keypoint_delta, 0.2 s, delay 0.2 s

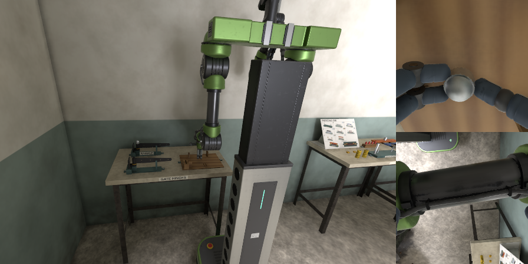R 471 -41 1212, 0 100 0, -18 0 98, 126, tips 0 -75 146, 12 74 147, -12 74 147. L 46 705 1311, 0 100 0, 6 0 100, 20, tips 0 18 128, 12 -19 131, -12 -18 131. Base. Camera 1584, 2 35 94, 100 -5 0

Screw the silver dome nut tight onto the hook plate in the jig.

R500500500 L499496500499500486500500515t500493497i500507497m500505498 B500500500
